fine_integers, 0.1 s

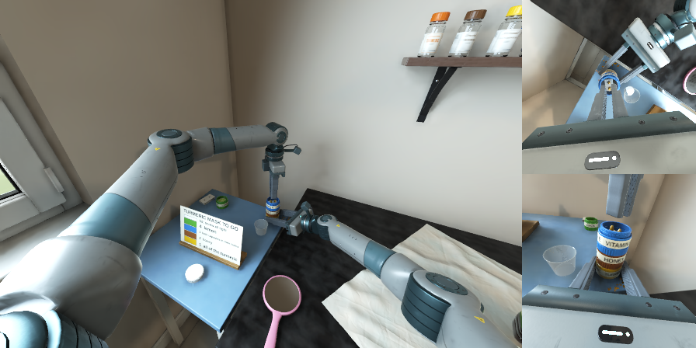R 735 313 18, 20 92 -34, 98 -21 0, 57. L 736 315 132, 0 0 -100, -76 -65 0, 13. Base. Camera 136 45 616, 76 41 -51, 48 -88 0
73484,31282,1771,-16459,-13261,-11500,5664,73561,31460,13227,28542,-13053,15,1256,0,0,0

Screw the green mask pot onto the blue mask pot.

73492,31284,1717,-16490,-13261,-11477,4615,73404,34133,14394,29514,-10642,10,1256,-13,3,-1
